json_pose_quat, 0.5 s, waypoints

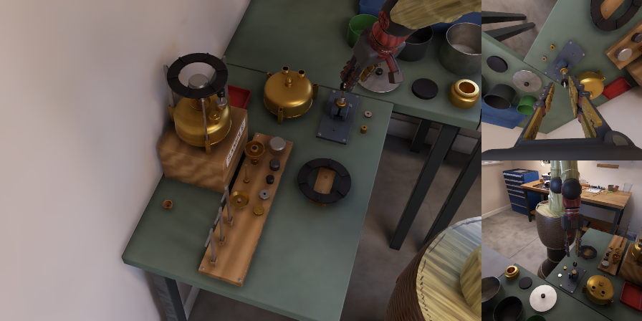R 547 -223 175, 31 -13 -94, 39 92 0, 33. Camera 83 616 1162, 41 -40 -82, -71 -70 -2
{"arm": {"position": [0.547, -0.223, 0.175], "rotation": [0.165, 0.194, 0.966, -0.033], "gripper": 0.033}}

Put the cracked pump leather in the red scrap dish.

{"arm": {"position": [0.570, -0.227, 0.138], "rotation": [0.166, 0.195, 0.966, -0.033], "gripper": 0.018}}
